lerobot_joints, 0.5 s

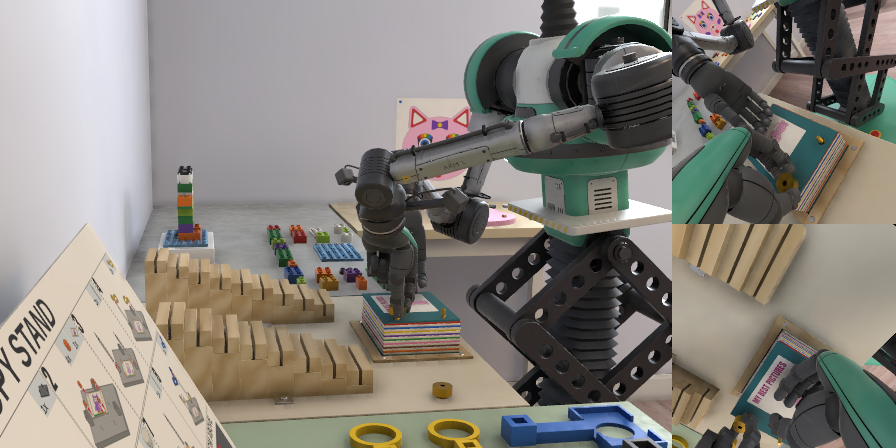R joints 21 4 -47 113 28 -89 153, 365 156 94, 14 93 -35, 0 -35 -94, 14, tips 15 32 124, 21 61 125, 4 61 125, -13 62 121, -28 64 110. L joints 87 71 -100 103 121 -71 -95, 385 253 77, 1 0 -100, 43 90 1, 15, tips 17 -33 124, 23 -62 125, 5 -64 125, -10 -42 57, -22 -41 52. Torso joints 245. Base. Camera 664 1334 391, -17 -97 -17, -99 17 1
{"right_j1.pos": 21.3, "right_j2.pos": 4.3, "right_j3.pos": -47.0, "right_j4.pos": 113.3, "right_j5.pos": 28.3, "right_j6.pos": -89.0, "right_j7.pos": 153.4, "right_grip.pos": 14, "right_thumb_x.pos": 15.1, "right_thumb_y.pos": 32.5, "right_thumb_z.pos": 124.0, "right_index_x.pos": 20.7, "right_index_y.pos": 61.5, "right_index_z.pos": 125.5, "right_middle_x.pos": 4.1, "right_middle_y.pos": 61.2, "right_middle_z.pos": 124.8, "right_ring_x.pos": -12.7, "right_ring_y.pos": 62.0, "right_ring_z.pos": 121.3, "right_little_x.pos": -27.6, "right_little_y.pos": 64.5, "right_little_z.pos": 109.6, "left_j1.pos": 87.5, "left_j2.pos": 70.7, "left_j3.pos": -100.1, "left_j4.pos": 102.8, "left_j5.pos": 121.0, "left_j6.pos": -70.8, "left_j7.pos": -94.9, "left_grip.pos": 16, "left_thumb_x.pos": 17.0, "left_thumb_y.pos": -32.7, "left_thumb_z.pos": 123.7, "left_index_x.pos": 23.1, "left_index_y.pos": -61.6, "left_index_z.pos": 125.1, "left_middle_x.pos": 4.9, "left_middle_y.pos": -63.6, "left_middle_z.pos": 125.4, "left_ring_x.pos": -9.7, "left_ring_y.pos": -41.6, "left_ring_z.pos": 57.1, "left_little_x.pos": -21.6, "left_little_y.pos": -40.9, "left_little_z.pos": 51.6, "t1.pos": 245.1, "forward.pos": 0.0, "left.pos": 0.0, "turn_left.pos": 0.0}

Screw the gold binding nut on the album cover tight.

{"right_j1.pos": 20.6, "right_j2.pos": 4.8, "right_j3.pos": -46.9, "right_j4.pos": 113.2, "right_j5.pos": 28.4, "right_j6.pos": -87.8, "right_j7.pos": 152.8, "right_grip.pos": 19, "right_thumb_x.pos": 15.1, "right_thumb_y.pos": 33.2, "right_thumb_z.pos": 124.0, "right_index_x.pos": 20.7, "right_index_y.pos": 61.5, "right_index_z.pos": 125.5, "right_middle_x.pos": 3.8, "right_middle_y.pos": 68.4, "right_middle_z.pos": 125.9, "right_ring_x.pos": -12.7, "right_ring_y.pos": 61.8, "right_ring_z.pos": 121.3, "right_little_x.pos": -27.6, "right_little_y.pos": 64.5, "right_little_z.pos": 109.5, "left_j1.pos": 90.2, "left_j2.pos": 52.9, "left_j3.pos": -102.2, "left_j4.pos": 94.6, "left_j5.pos": 110.7, "left_j6.pos": -98.6, "left_j7.pos": -134.1, "left_grip.pos": 1, "left_thumb_x.pos": 15.4, "left_thumb_y.pos": -59.1, "left_thumb_z.pos": 111.8, "left_index_x.pos": 21.2, "left_index_y.pos": -48.3, "left_index_z.pos": 120.0, "left_middle_x.pos": 5.9, "left_middle_y.pos": -48.7, "left_middle_z.pos": 118.6, "left_ring_x.pos": -10.5, "left_ring_y.pos": -42.3, "left_ring_z.pos": 55.7, "left_little_x.pos": -21.4, "left_little_y.pos": -41.7, "left_little_z.pos": 51.1, "t1.pos": 245.1, "forward.pos": 0.1, "left.pos": -0.1, "turn_left.pos": 0.0}
